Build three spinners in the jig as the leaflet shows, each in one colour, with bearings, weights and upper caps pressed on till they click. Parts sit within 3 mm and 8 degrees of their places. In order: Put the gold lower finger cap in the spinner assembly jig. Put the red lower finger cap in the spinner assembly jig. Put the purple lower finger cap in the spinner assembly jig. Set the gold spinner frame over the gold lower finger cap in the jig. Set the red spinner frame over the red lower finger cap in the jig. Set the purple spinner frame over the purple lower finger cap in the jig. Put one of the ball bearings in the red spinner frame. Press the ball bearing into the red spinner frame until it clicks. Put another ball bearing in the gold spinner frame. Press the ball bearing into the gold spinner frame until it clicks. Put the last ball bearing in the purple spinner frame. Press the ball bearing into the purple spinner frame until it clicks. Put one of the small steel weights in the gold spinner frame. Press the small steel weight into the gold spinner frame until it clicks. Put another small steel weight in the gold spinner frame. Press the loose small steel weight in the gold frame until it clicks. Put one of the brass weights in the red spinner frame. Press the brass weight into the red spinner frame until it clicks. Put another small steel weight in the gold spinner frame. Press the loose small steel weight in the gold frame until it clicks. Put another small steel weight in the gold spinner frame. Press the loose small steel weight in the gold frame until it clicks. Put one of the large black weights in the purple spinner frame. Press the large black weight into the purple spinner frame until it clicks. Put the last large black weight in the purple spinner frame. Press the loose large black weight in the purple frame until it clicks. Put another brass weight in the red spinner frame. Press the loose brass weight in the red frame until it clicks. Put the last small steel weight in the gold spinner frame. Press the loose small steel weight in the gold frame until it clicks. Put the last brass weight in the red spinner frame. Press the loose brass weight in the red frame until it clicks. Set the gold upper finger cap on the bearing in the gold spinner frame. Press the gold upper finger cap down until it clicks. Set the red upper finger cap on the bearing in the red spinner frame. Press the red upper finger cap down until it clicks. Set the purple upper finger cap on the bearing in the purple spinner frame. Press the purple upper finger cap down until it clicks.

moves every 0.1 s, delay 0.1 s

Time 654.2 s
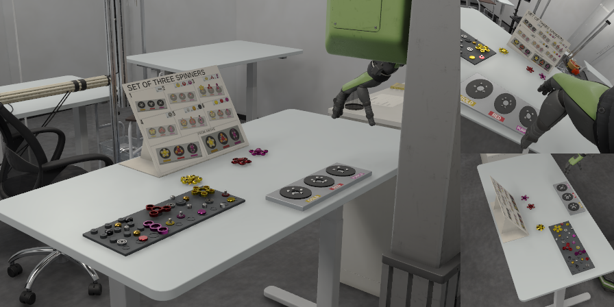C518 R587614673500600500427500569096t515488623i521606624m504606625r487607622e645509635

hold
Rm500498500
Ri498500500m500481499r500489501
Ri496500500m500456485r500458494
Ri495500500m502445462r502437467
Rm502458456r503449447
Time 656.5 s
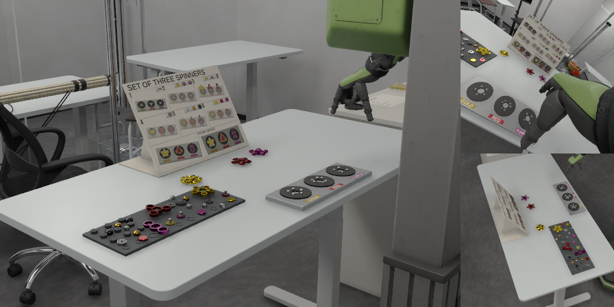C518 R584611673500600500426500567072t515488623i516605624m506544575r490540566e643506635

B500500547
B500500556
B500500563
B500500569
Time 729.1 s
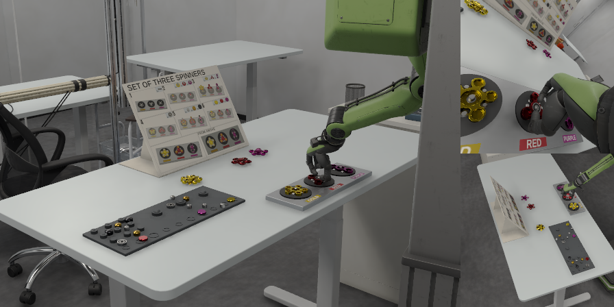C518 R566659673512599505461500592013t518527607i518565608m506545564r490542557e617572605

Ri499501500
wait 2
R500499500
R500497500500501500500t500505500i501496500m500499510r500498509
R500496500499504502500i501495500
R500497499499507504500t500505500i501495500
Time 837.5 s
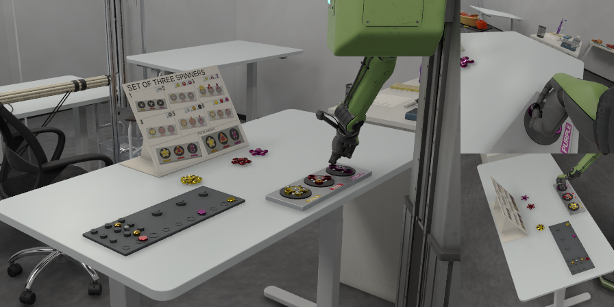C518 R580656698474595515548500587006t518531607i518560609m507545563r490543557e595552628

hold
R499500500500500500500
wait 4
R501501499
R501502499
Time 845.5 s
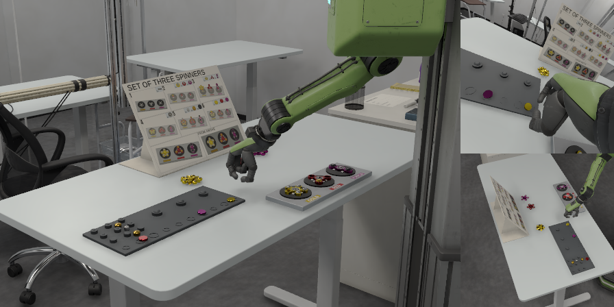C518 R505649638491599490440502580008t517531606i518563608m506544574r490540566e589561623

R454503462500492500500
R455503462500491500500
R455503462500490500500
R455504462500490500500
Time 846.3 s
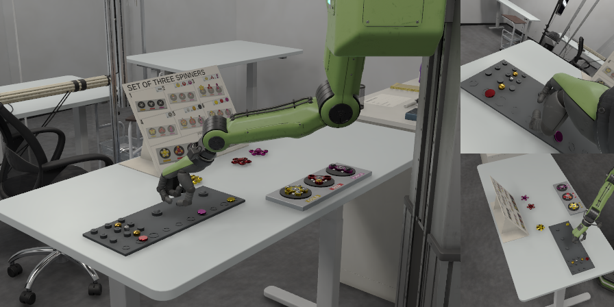C518 R465652605495599488419503558008t517531606i518563608m506544574r490540566e561584594

R461511468501488502500
R469512474501490502500
R480511482501493501500
R490509491
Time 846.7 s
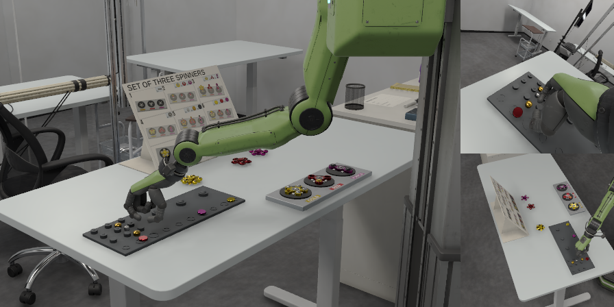C518 R449657592495599488410500544008t517531606i518563608m506544574r490540566e544585583

R497506497500499501500
hold
R500500500500500500500
hold
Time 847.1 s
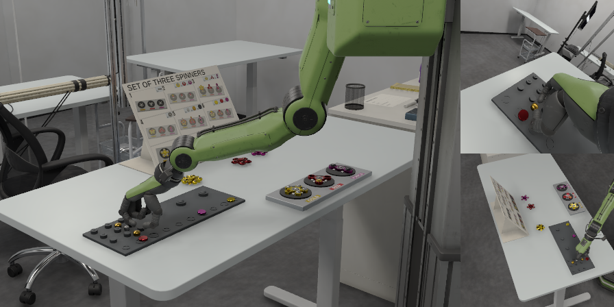C518 R447659591494599488409500542008t517531606i518563608m506544574r490540566e541585581

hold
hold
R498501501
R496502502
R496503502
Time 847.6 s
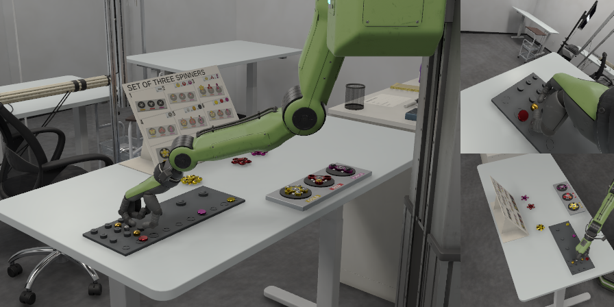C518 R447659591495599488409500542008t517531606i518563608m506544574r490540566e540585581

R497504502
R498506501
R500508500t500504500i500496500
R500506500t500505500i500495500
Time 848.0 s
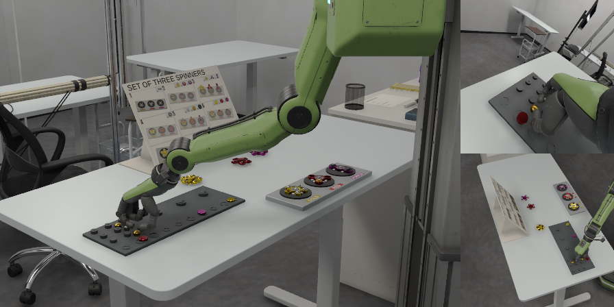C518 R445661592495599488409500542008t517531606i518563608m506544574r490540566e537584581

R500503500
Ri500496500
Rt500500499i500498499
Rt501502498i501496498m500500497r500500497
hold
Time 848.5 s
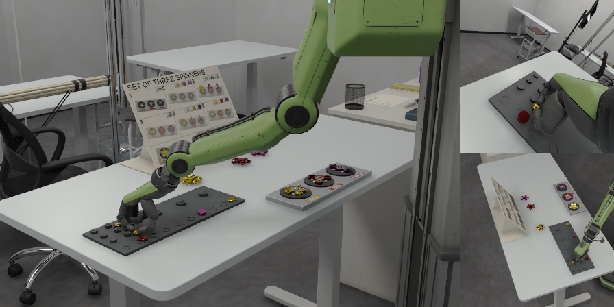C518 R445663592494599488409500542003t517533607i518560608m506544574r490540566e537584581

Rt501504498i501496498m500500497r500500497
Rm500500497r500500497
Rt500505498i500495498m500500497r500500497
R500495500t500508496i501492496m500500497r500500497
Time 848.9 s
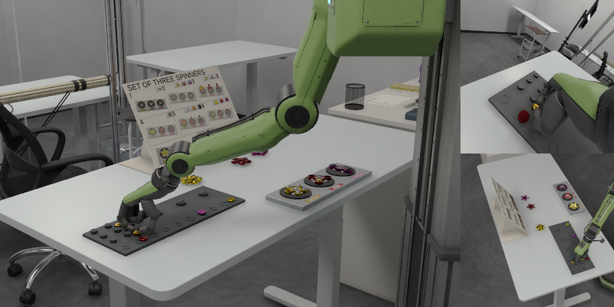C518 R445663592494599488409500542004t518533606i518560608m507544570r490540562e537584581

R501488501500501500500t501510496i502491496m500500497r500501497
R509480506501502501500t501510495m500500497
R520476513501503501500m500500497r500501498
R534479522502504502500i501490495m500500497r500501498
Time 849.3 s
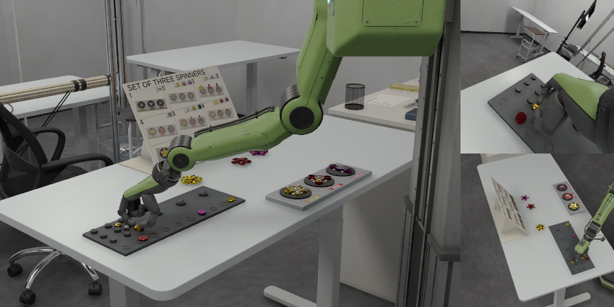C518 R447658593494599489410499543003t517533607i519559608m507544566r490541558e541585582

R545484529503505502500m500501498
R550490533503504503500
R551493534502503503500m500501499r499501499
R551495534502502503500
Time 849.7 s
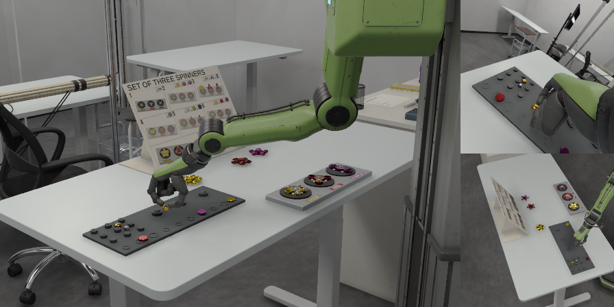C518 R465651605490599493413495549004t517533607i518559608m507545563r490542556e562584593

R551496534502501503500
R551497534501499503500
R551497534500497502500
R551498534499495501500
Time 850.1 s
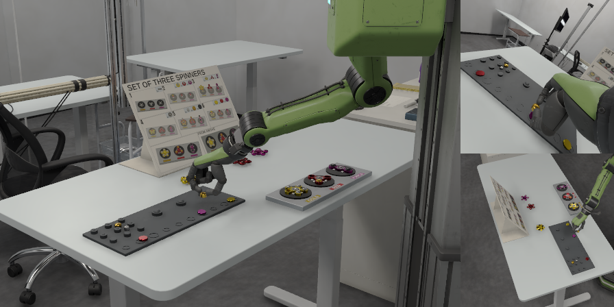C518 R487649620485599495414490549004t517533607i518559608m507545563r489543556e583574609

R550499534498493500500
R550500535497492499500
R550500535496492498500
R550501534496492497500
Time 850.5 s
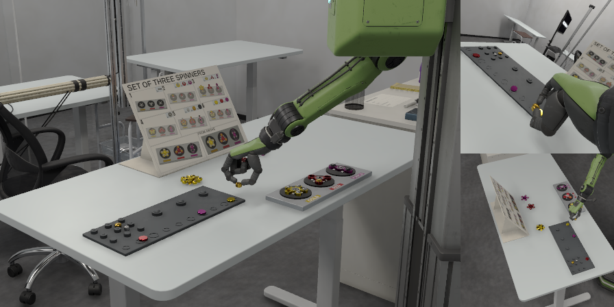C518 R510648634486599491409491541004t517533607i518559608m507545563r489543556e594555626

R550501534496493496500
R550502534496495497500
R550502534497497498500
R551503534498500498500
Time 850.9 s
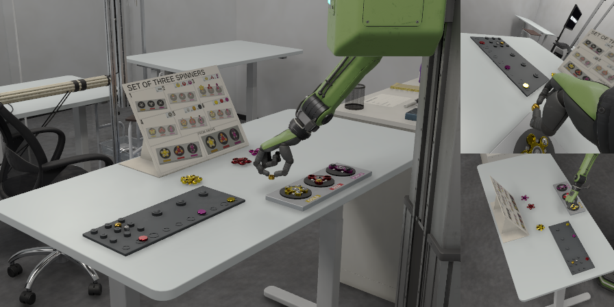C518 R532649649492598483405498532004t517533607i518559608m507545563r489543556e596542634

R550503534499503499500
R551506534500507499500
R550507532501510498500
R544509528502512498500
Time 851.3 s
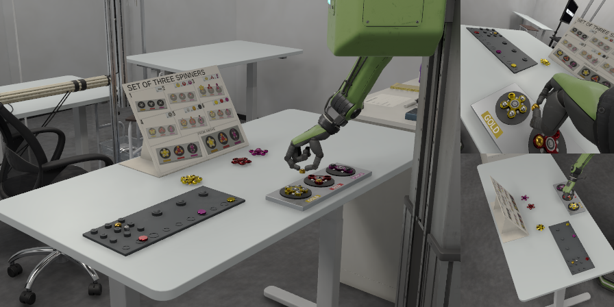C518 R554650664493598481407500535004t517533607i518559608m507545563r489543556e597543632

R536510523503512498500
R524511515503510498500
R513510508503508498500
R505507504
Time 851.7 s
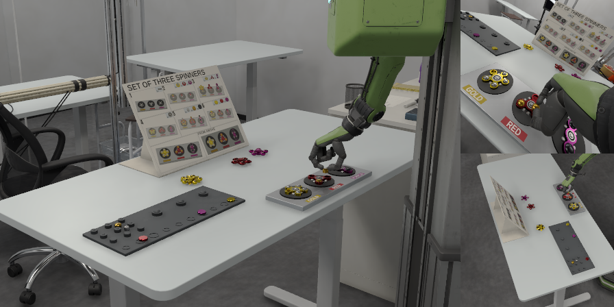C518 R570654674493599485414501551004t517533607i518559608m507545563r489543556e597550628

hold
hold
hold
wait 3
R500501501500501500500
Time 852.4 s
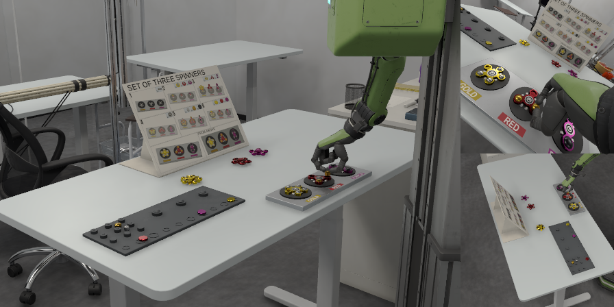C518 R572656675493599487416501554004t517533607i518559608m507545563r489543556e596552627

R500503501501502500500
R500504501
R500503500501501500500
R500502499500501500500
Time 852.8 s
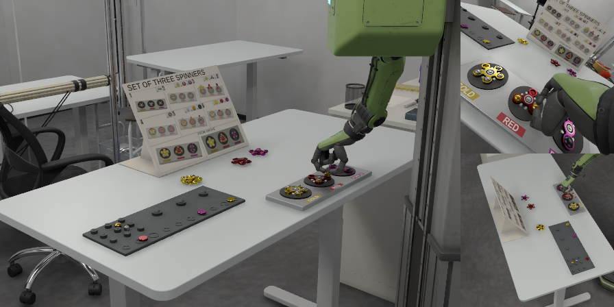C518 R572657676493599489417501556004t517533607i518559608m507545563r489543556e596553626

R500501499500501500500
R500501500
R500502500501501500500
R500503500
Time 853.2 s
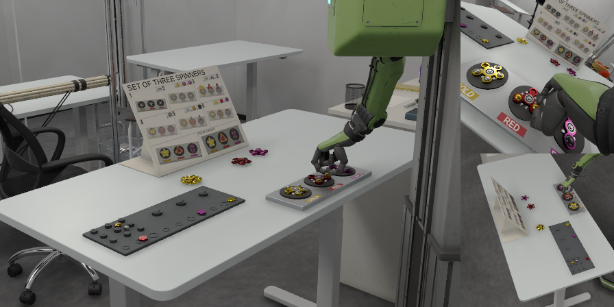C518 R572658676493599489418500557004t517533607i518559608m507545563r489543556e595554626

R500503500501501500500t501508496i501493496
R500502500500501500500t500503499i500497499
Rt500499500i500501500
Rt500498500i500502500
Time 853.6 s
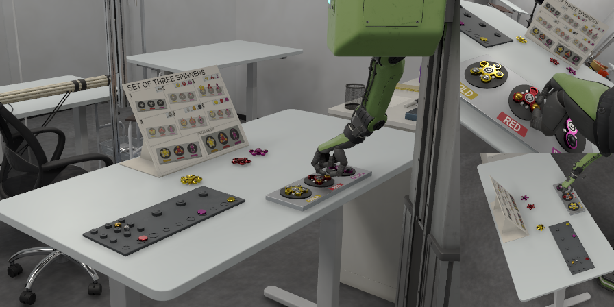C518 R572659676493599490418500558004t517533607i518559608m507545563r489543556e595555625

R500500500500500500500t500496501i499504500
Rt500498500i499504500m500499503r500499502
Rm500499507r500499505
Rm500498507
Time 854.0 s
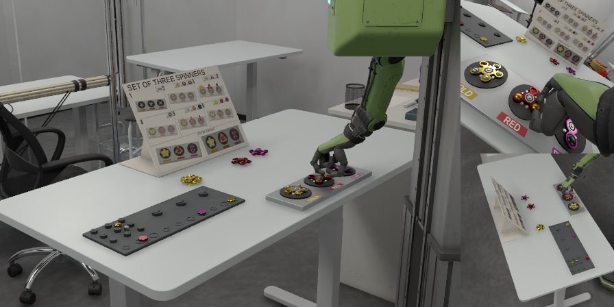C518 R572659676493599490418500558009t517530607i518563608m507544564r489542557e595555625

Rm500499507r501499506
Rm500500505r501499505
Rr501499505
hold
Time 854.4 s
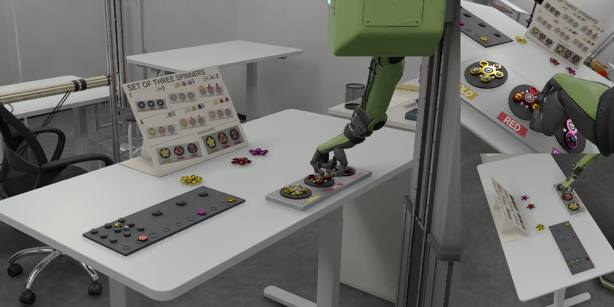C518 R572659676493599490418500558008t517530607i517564608m507543573r490541564e595555625

hold
R500497499499499500500
R500494499499498500500t501504500i501495500
R500494500499497500500t500505500i501494500
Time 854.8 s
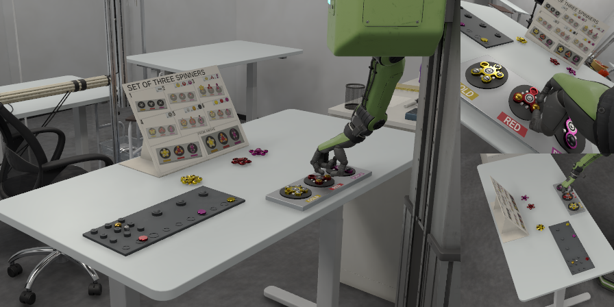C518 R572658675493599489418500557008t517530607i517564608m507544574r490540566e595555625

R499496500
Ri501494500
R500500499i500494500
R500501498t500501499i500494499
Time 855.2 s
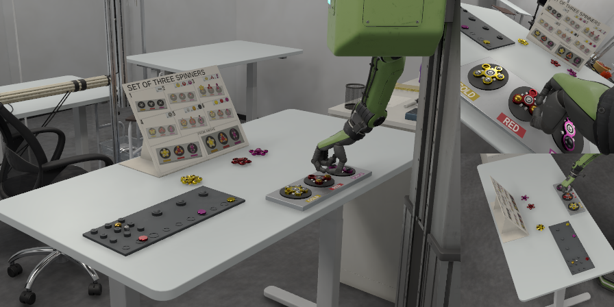C518 R571657675493599488417501555000t517535607i519556609m507544574r490540566e596553626

R500502498500501500500t500502500i500496499
R500502499t500503500
R500503500501501500500t500503500
R500505500501502500500t500504500i500499500
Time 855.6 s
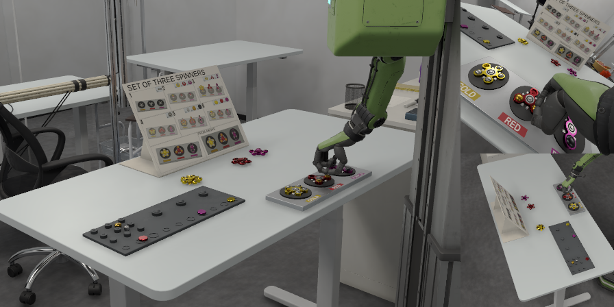C518 R572658675493599488417501556000t517537607i519552608m507544574r490540566e596553626

R500506500501503500500t500505500
R499508500502503500500
R499509501
R500509501t501501500i500499500
